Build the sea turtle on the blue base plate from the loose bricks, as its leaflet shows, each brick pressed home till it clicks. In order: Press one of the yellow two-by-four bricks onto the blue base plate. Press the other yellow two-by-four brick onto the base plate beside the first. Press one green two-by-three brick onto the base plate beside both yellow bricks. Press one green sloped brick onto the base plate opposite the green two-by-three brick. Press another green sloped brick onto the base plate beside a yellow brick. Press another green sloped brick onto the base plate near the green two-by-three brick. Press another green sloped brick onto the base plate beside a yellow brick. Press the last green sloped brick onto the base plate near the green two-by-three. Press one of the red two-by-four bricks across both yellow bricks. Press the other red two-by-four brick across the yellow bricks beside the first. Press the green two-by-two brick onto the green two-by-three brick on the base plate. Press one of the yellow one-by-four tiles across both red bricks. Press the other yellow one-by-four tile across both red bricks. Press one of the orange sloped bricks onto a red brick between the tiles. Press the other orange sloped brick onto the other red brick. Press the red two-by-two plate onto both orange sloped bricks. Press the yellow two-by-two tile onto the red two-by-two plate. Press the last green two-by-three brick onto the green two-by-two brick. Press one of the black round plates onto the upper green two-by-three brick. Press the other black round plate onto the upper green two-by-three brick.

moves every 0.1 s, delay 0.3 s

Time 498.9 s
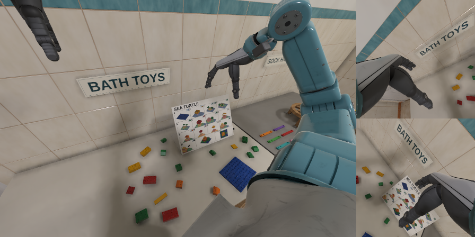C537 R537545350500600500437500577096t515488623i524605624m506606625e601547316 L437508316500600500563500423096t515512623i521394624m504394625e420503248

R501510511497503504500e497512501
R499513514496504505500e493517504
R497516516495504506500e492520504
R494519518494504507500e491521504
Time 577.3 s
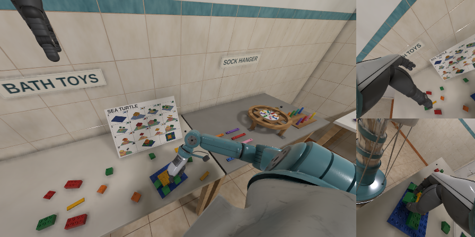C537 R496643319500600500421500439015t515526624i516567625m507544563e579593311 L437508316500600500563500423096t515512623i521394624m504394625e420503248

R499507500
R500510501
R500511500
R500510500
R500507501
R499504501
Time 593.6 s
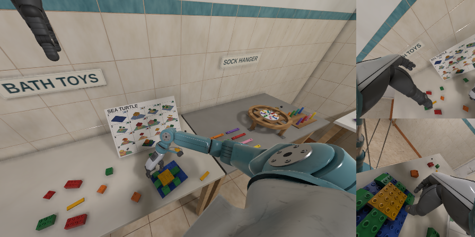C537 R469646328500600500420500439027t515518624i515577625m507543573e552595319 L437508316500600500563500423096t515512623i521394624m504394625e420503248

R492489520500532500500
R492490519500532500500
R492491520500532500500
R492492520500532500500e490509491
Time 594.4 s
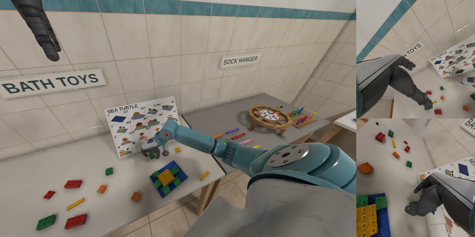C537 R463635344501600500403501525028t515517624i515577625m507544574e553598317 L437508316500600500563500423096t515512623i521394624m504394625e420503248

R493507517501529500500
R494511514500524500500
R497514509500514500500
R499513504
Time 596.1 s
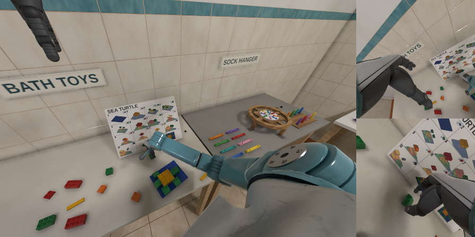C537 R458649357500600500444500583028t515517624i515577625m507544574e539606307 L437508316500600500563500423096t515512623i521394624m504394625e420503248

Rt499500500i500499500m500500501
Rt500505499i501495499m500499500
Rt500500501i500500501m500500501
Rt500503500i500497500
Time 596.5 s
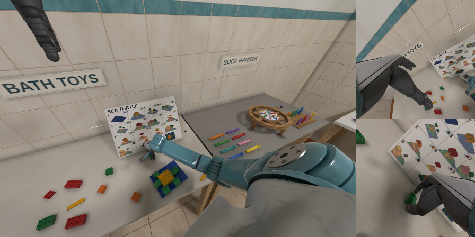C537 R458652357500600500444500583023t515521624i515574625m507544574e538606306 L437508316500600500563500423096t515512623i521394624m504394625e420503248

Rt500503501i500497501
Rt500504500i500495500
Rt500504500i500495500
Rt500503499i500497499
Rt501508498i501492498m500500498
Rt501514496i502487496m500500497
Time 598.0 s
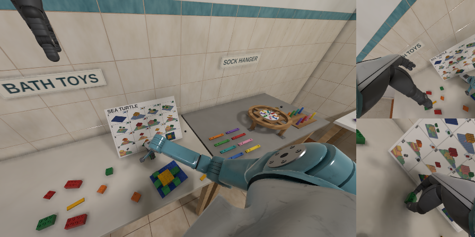C537 R458652357500600500444500583015t515526624i516568625m507544567e539606306 L437508316500600500563500423096t515512623i521394624m504394625e420503248

R514492489500471500500
R515492488500469501500
R515493487499469500500m500501499
R515493487499469500500
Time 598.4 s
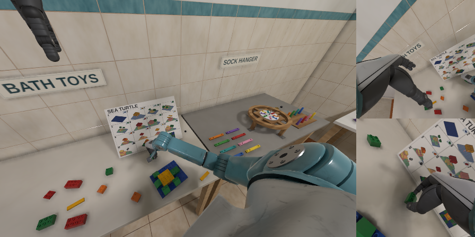C537 R462648354500600501426500568015t515526624i516568625m507544564e545605309 L437508316500600500563500423096t515512623i521394624m504394625e420503249

R515492488499469500500
R515492488499469500500
R515493487499469500500
R515494488500469500500
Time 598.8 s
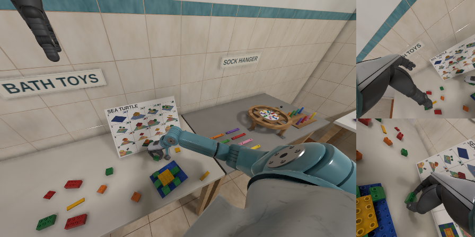C537 R468645348500600501404500528015t515526624i516568625m507545563e558598315 L437508316500600500563500423096t515512623i521394624m504394625e420503248

R515495488500469500500
R515496488499469500500
R514498489499471500500
R511501490499474500500
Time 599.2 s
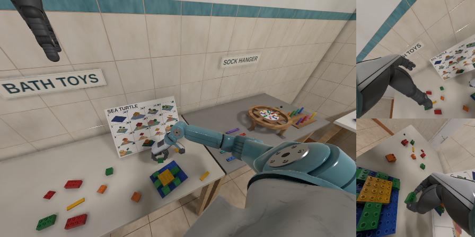C537 R475642343500600501402500482015t515526624i516568625m507545563e563591321 L437508316500600500563500423096t515512623i521394624m504394625e420503248

R508504493500481500500
R505506495500489500500
R503506497
hold
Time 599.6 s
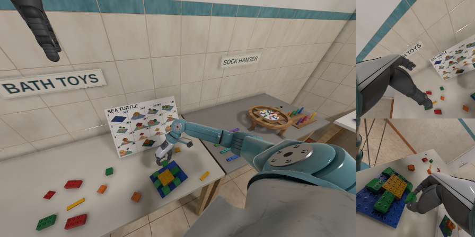C537 R480642338499600500417499444015t515526624i516568625m507545563e562588323 L437508316500600500563500423096t515512623i521394624m504394625e420503248

hold
hold
hold
hold
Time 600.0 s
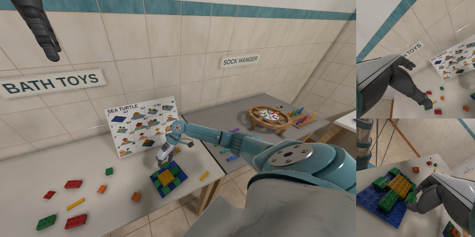C537 R482644337499600500421499439015t515526624i516568625m507545563e562589323 L437508316500600500563500423096t515512623i521394624m504394625e420503248

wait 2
R501503500500499500500
R502506500500498499500
R501509500
R500510501
R501510500
R501507499
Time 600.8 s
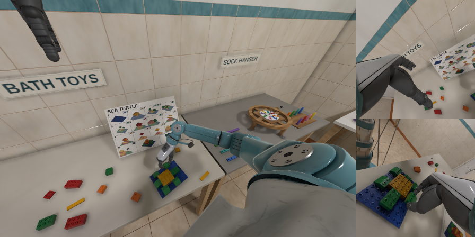C537 R482645337500600500422500438015t515526624i516568625m507545563e561589323 L437508316500600500563500423096t515512623i521394624m504394625e420503248

R501505498
R501503499
R501502499
R501501500
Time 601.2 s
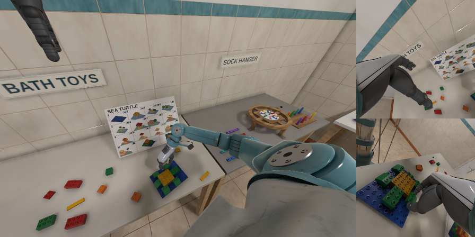C537 R482649337500600500422500438015t515526624i516568625m507545563e561590322 L437508316500600500563500423096t515512623i521394624m504394625e420503248

hold
R500501501
R499501500
hold
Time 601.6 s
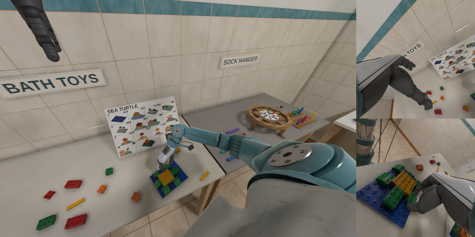C537 R483650337500600500422500438015t515526624i516568625m507545563e561591322 L437508316500600500563500423096t515512623i521394624m504394625e420503249

R499501499
R500501499
hold
hold
R500501500
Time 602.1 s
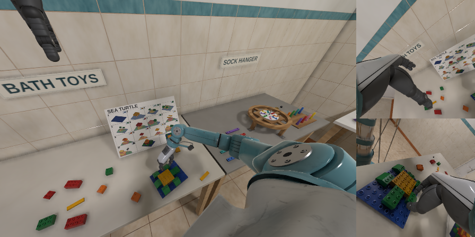C537 R482650337500600500422500438015t516526624i516567625m507545563e561591322 L437508316500600500563500423096t515512623i521394624m504394625e420503249

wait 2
R500504500t502523493i503478493
R500508500t504534486i505468486
R500510500t504535486i505467486
R500511500
hold
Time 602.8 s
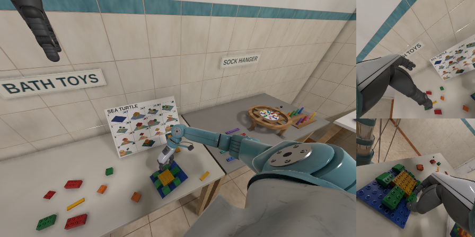C537 R482650337500600500422500438014t516527624i516567625m507545563e560591322 L437508316500600500563500423096t515512623i521394624m504394625e420504249

R501510500
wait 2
R501505500t502526491i504474491
R501501500t500509498i501491498
R500501500t500499500i499500500
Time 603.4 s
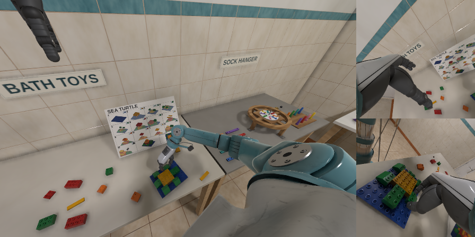C537 R482651337500600500422500438014t516527624i515567625m507545563e560591322 L437508316500600500563500423096t515512623i521394624m504394625e420504249

Rt500499500i500501500
Rt500499500i500501500
Rt500498500i500502500
Rt500496500i500503500
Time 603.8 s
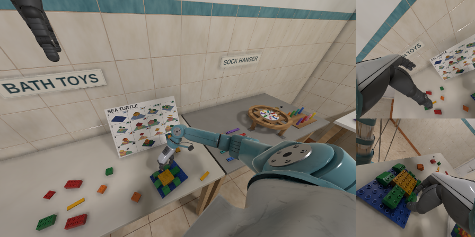C537 R482651337500600500422500438016t516525624i515569625m507545563e560591322 L437508316500600500563500423096t515512623i521394624m504394625e420503248

Ri500503500
Rt500496500m500499503
R500499500t500498500m500499506
R500493500m500500506
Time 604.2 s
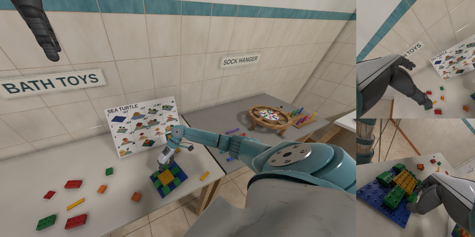C537 R482651337500600500422500438020t516523624i515571625m507545563e560591322 L437508316500600500563500423096t515512623i521394624m504394625e420503248

R500487500m500500506
R500481500m500500505
R500479500m500499504
R500483500
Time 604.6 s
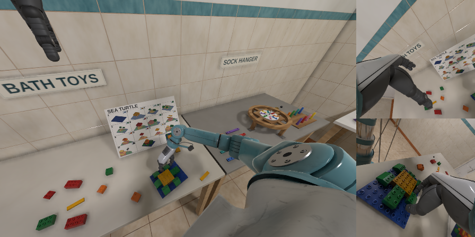C537 R482650337500600500422500438023t515520624i515573625m507544568e561591322 L437508316500600500563500423096t515512623i521394624m504394625e420503248

R500490501
R500496500
R500499500
hold
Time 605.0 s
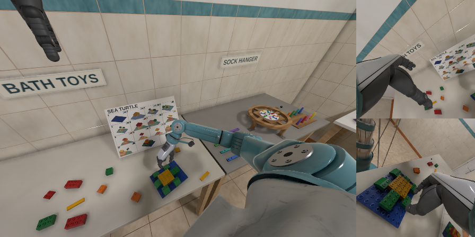C537 R482642337500600500422500438023t515520624i515573625m507543573e562588324 L437508316500600500563500423096t515512623i521394624m504394625e420503249

hold
B501503499
B504510495
B508520489
B513531484
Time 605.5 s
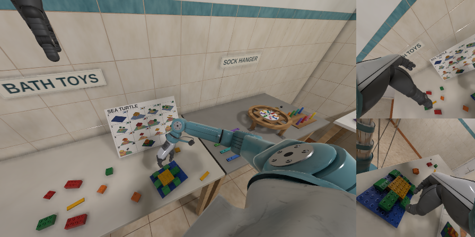C537 R482641337500600500422500438023t515520624i515573625m507543574e562588324 L437508316500600500563500423096t515512623i521394624m504394625e420503248

B517540480
B520548476
B522553473
B523556471
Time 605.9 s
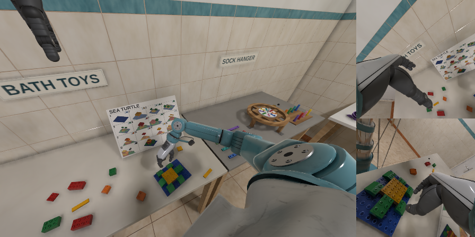C537 R482641337500600500422500438023t515520624i515573625m507543574e563588325 L437508316500600500563500423096t515512623i521394624m504394625e422503248

B524558469
B525558469
B524556471
B522551474
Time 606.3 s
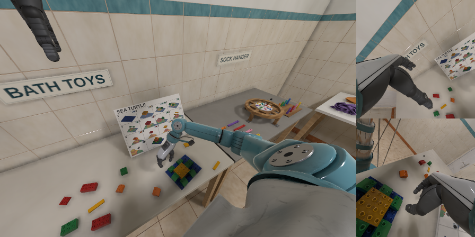C537 R482641337500600500422500438023t515520624i515573625m507543574e564588326 L437508316500600500563500423096t515512623i521394624m504394625e423503249

B519545476
B516538480
B512530485
B508520490
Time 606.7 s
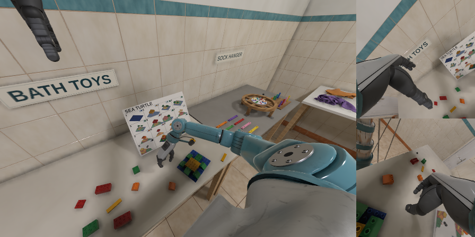C537 R483641337500600500422500438023t515520624i515573625m507543574e565588325 L437508316500600500563500423096t515512623i521394624m504394625e423503249

B503509495
hold
hold
hold
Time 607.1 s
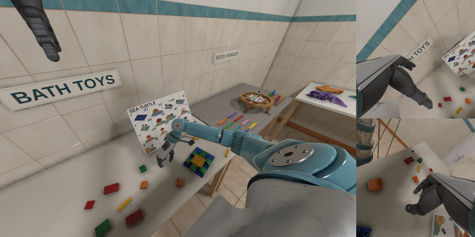C537 R483641337500600500422500438023t515520624i515573625m507543574e563588324 L437508316501600500563500423096t515512623i521394624m504394625e421503249

hold
hold
hold
hold
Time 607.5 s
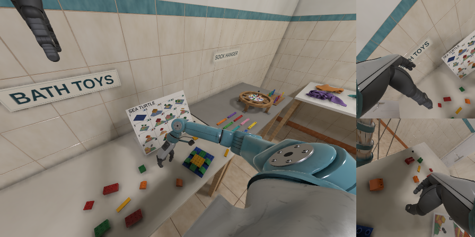C537 R482641337500600500422500438023t515520624i515573625m507543574e562588324 L437508316500600500563500423096t515512623i521394624m504394625e420503248

Rt500498501i500503501m499500503
Rt500490502i502512502m499502516
Rt500479501i504522501m498517537
Rt500473499i504525499m498548546
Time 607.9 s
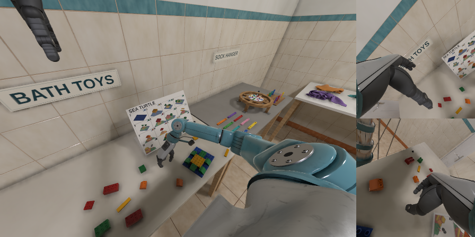C537 R482641337500600500422500438023t515520624i515573625m507543574e562588324 L437508316500600500563500423096t515512623i521394624m504394625e420503248

Rt500478497i506520497m501558533
Ri505511497m502541512
Rm502522501
hold
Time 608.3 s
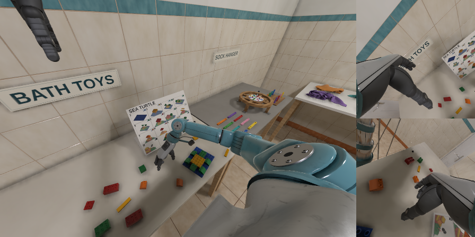C537 R482641337500600500422500438075t515495625i519599626m504572621e562588324 L437508316500600500563500423096t515512623i521394624m504394625e420503248

Rt500501500i501498501m500499500
R493499497500501500500t500506501i500490501m500490499
R482498492500503500500t500508501i500491501m500489500
R467497486500505500500t500508501i500494500m500495500
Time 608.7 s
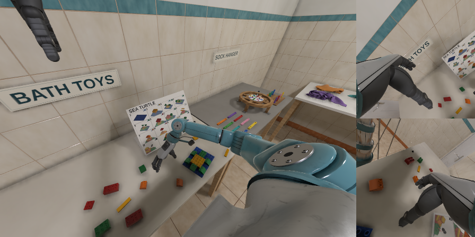C537 R482641337500600500422500438096t515488623i523606624m506605626e562588324 L437508316500600500563500423096t515512623i521394624m504394625e420503248

R453495480500508500500t500506500i500496500m500497500
R445494477500509500500t500501500i500499500m500499500
R443494476500509500500t500507501i500495501m500495500
R444495476500509501500t500501500i500499500m500499500
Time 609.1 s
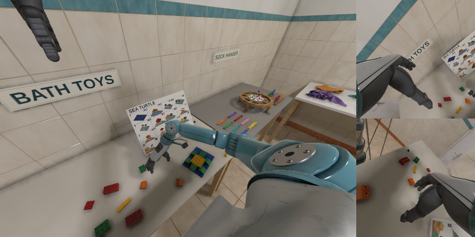C537 R472640333500600500418500442083t515497624i524596625m506595625e557590324 L437508316500600500563500423096t515512623i521394624m504394625e420503248

R444496476501509501500t500507500i500496500m500497500
R444497476501509501500t500498499i500501499m500501500
R444498476500509501500t500499500i500501500
R449501477500509500500
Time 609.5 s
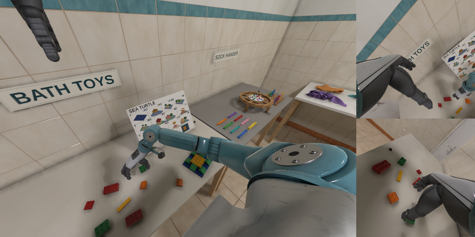C537 R448638322500600499411500454075t515502625i524592626m506592625e539594322 L437508316500600500563500423096t515512623i521394624m504394625e420503248

R455503480501508500500
R468506486501506501500
R482508493
R493507497
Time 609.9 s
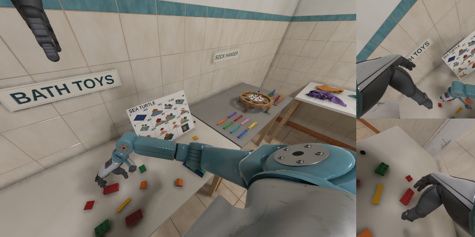C537 R424638312501600500406501466077t515501625i524593625m506592625e519594315 L437508316500600500563500423096t515512623i521394624m504394625e420503249

hold
R500501500
hold
hold
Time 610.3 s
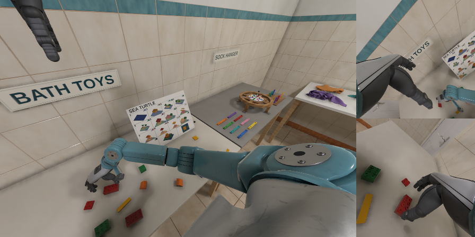C537 R417640309500600500405500470076t515501625i524593625m506592625e510593310 L437508316500600500563500423096t515512623i521394624m504394625e420503248

R500507503
R501515505
R501521505
R501522504
R501518502
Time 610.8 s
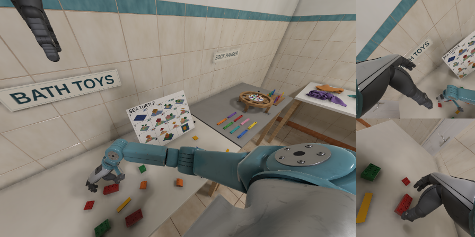C537 R417642310500600500405500470076t515501625i524593625m506592625e510593310 L437508316500600500563500423096t515512623i521394624m504394625e420503249

R500513500t500501500i500498500m500497500
R500507500t500504500i500495500m500496500
R500503500i500496500
Rt499500500i501500500m500499500
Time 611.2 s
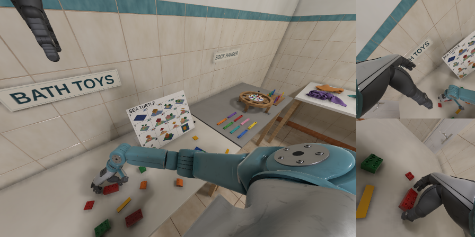C537 R417651311500600500405500470076t515501625i524592625m506592625e509594308 L437508316500600500563500423096t515512623i521394624m504394625e420503248

Rt500505500i500497500m500496500
Rt500501500i500498500m500498500
Rt500503500i500495500m500495500
Rt500503500i500495500m500495500
Ri500495500
Rt500498500i500495500m500499500
